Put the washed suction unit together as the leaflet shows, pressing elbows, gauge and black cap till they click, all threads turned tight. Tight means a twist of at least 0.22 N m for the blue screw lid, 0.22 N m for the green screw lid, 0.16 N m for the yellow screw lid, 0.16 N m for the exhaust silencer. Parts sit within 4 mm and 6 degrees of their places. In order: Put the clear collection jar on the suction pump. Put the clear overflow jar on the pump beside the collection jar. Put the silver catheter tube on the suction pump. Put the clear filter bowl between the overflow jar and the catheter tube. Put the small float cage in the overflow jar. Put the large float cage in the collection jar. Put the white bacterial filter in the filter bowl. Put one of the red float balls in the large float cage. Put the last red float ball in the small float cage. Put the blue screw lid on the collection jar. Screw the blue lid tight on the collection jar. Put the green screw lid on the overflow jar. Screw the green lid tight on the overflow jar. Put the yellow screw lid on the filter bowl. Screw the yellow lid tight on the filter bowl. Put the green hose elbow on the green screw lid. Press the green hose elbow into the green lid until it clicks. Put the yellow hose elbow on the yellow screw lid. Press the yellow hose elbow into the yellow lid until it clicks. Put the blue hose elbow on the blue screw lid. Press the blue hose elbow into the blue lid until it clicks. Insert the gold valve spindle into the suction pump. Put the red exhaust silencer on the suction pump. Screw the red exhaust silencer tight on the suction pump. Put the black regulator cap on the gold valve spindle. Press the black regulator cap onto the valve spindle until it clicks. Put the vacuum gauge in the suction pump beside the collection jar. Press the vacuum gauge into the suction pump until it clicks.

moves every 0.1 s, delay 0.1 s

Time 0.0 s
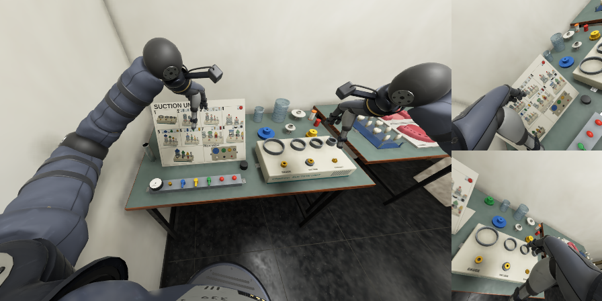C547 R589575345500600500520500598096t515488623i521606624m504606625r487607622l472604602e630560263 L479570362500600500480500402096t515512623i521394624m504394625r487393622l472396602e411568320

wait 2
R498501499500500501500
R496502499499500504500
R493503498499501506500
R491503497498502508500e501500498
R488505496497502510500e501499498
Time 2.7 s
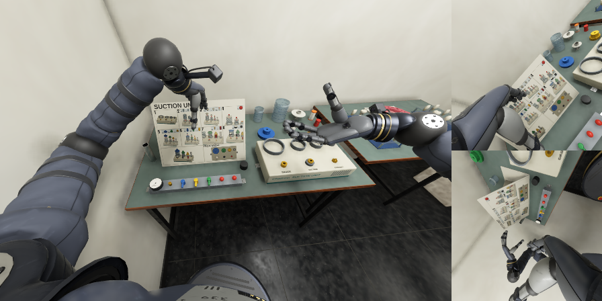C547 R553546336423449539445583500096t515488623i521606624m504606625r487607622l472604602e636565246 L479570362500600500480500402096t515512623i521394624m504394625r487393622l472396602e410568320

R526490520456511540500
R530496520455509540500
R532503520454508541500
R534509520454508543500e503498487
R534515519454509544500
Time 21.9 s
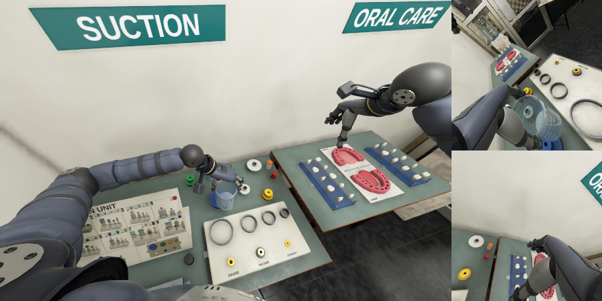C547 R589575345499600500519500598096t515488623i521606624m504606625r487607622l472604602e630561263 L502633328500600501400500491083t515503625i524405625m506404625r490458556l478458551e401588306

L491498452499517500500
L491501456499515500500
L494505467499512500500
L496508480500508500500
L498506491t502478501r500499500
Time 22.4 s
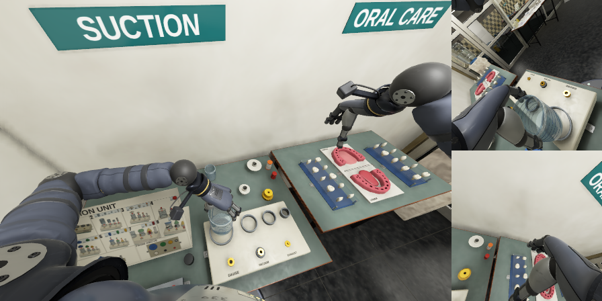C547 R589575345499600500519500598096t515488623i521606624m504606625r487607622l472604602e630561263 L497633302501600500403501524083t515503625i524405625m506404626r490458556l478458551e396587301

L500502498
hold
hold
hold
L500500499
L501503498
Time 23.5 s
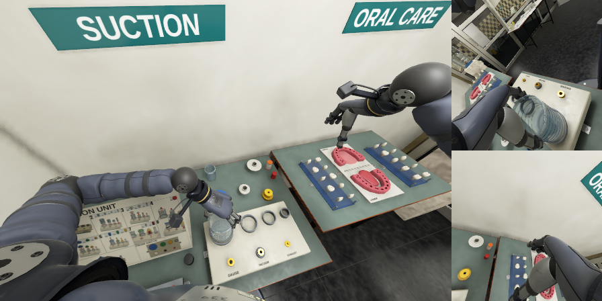C547 R589575345499600500519500598096t515488623i521606624m504606625r487607622l472604602e630561263 L497637299501600500404501527083t516503625i524405625m506404626r490457556l478458551e395589300

L500506500
L500506500
L500505500t500478501
L500505500
L499505500
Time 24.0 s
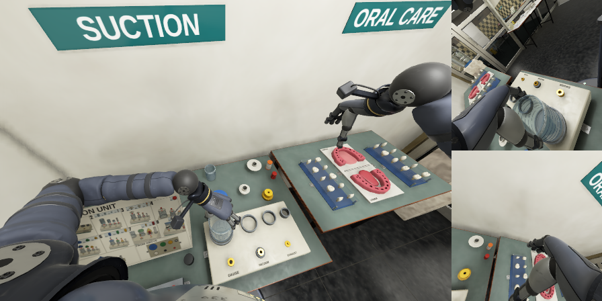C547 R589575345499600500519500598096t515488623i521606624m504606625r487607622l472604602e630561263 L497641299501600500404500527083t516503625i524405625m506404626r490457556l478458551e396590299

L499505500
L500505500
L500505500
L500505500
L500505500
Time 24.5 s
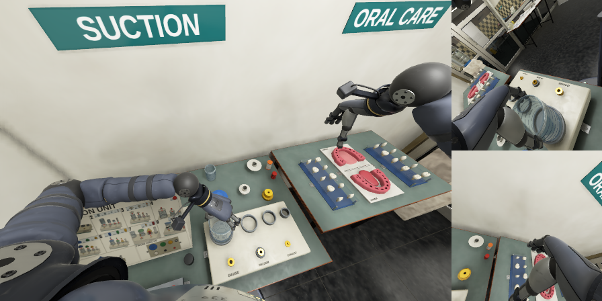C547 R589575345499600500519500598096t515488623i521606624m504606625r487607622l472604602e630561263 L497644299501600500404501527083t516503625i524405625m506404626r490457556l478458551e396591299

L500503499
L500501499
L500501500
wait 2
Lt499489501i500506501m500505500
Lt500499500i500500501m500501500
L500500500t500501500i500498500m500498500
L500499500t500502500i500497500m500497500
L500491500t500503500i500497500m500496500
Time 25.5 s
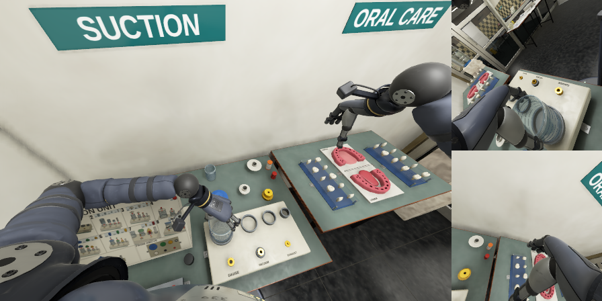C547 R589575345499600500519500598096t515488623i521606624m504606625r487607622l472604602e630561263 L497645299501600500404501527086t516505624i524403626m506403625r490457556l478458551e396592298

L500483500t500506499i500493499m500493500r500501502l500501501
L500479500m500494500r501503503l501502505
L500479502t499503499r500502506l500501503
L498483510500498501500i499499500r500501504l501502504
L495490521500495500500l501502503
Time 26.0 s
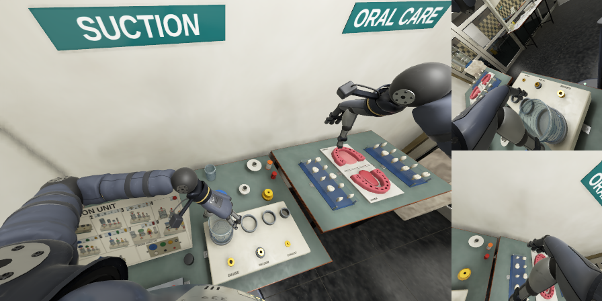C547 R589575345499600500519500598096t515488623i521606624m504606625r487607622l472604602e630561263 L497637299501600500404500527096t516511623i524395625m506395626r490460559l478460554e395589300

L492498534500492500500r500500502e495489502
L490505544500489500500r500500502l500500502
L489510549500487500500r500500502
L489512551500486500500r500500502l500500501
L489513551500486500500r500500502l500500502
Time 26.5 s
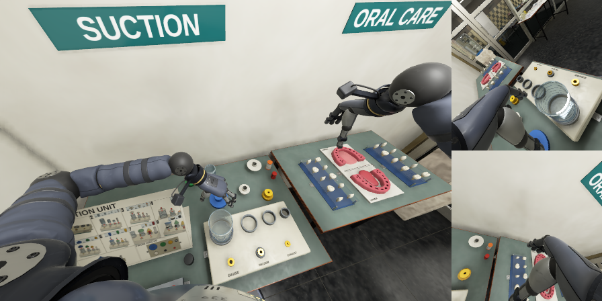C547 R589575345499600500519500598096t515488623i521606624m504606625r487607622l472604602e630561263 L493636318500600500401500511096t515511623i523396625m506395626r490460564l478461558e393585301

L489514551500486500500r500500502
L489515551501485500500
L489516550501484500500
L489517550501484500500
L489518550500485500500
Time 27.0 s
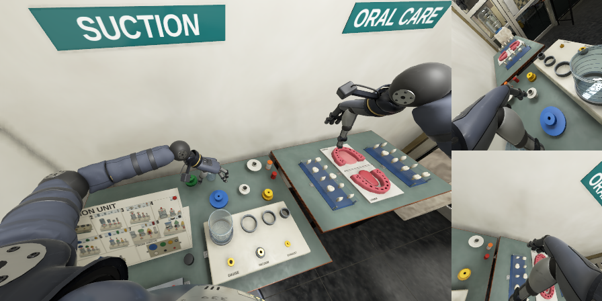C547 R589575345500600500519500598096t515488623i521606624m504606625r487607622l472604602e630561263 L487644346500600500401500484096t515511623i523396625m506395626r490460566l478461560e396587303

L489518549500486500500
L490519548501486500500e518504511
L491520545501488501500
L492521539501490501500
L494519527501492500500
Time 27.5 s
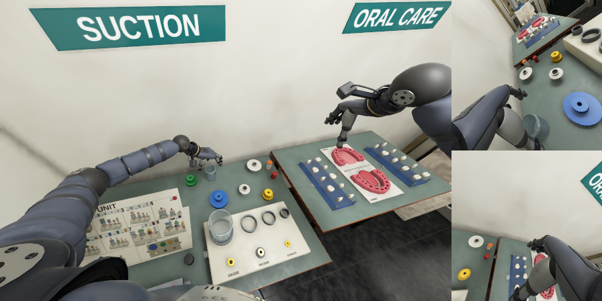C547 R589575345500600500519500598096t515488623i521606624m504606625r487607622l472604602e630562263 L481655372500600499409500459096t515511623i523396625m506395626r490460566l478461560e406590308

L496515515501495500500
L498509506
hold
hold
hold
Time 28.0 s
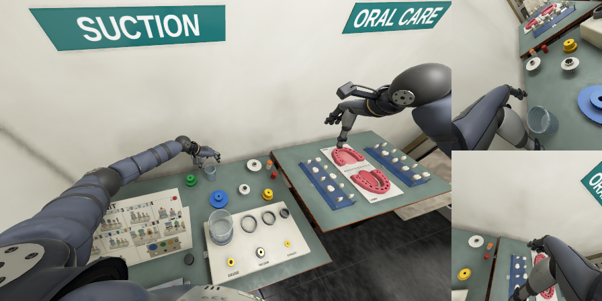C547 R589576345500600500519500598096t515488623i521606624m504606625r487607622l472604602e630562263 L480661380500600500413500452096t515511623i523396625m506395626r490460566l478461560e412593310

hold
L501507498t500490502i500508501m500508500
L501514497i500512501m500511500
L501519498t500492501i500509500m500511500
L501519499t500496500m500504500
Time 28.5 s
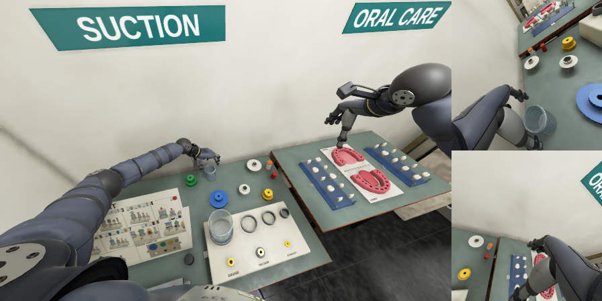C547 R589576345499600500519500598096t515488623i521606624m504606625r487607622l472604602e630562263 L480665380500600500412500452082t515503625i523407627m506404626r490460566l478461560e413594309

L500517500t500497500i500499499m500502500
L499514500i500498500m500502500
L500508500t500491501i500503500m500506500r500500498l501499498
Lt500497500i500501500m500501500r500500499l501500500
L500499500t500490500i500505500m500504499r500500498l501499498
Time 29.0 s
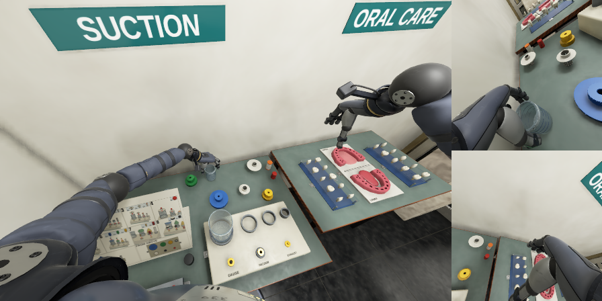C547 R589576345499600500519500598096t515488623i521606624m504606625r487607622l472604602e630562263 L480673380500600500412500452071t515496625i523409626m506410626r490460565l479461559e416598308

Lt500504499i500499500m500497500r500500501l500500501
Lt500501499i500501499m500504500
Lt500498499i500502499m500505500
Lt500496500i500503500m500505500
Lt500495500i500506500m500505500
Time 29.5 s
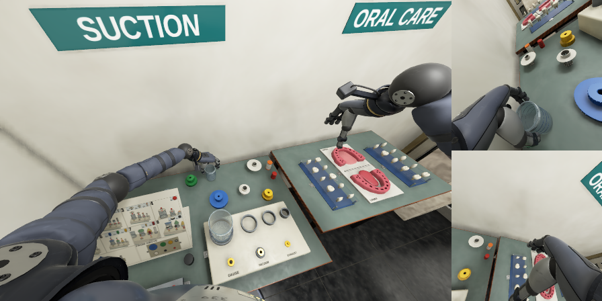C547 R589576345499600500519500598096t515488623i521606624m504606625r487607622l472604602e630562263 L480672380500600500412500452067t515494624i523411625m506413625r490460566l479461560e416598308

Lt500495500i500506500m500505500
Lm500505500
Lt499500500i500505500m500501500
Li500505500
Li500501500
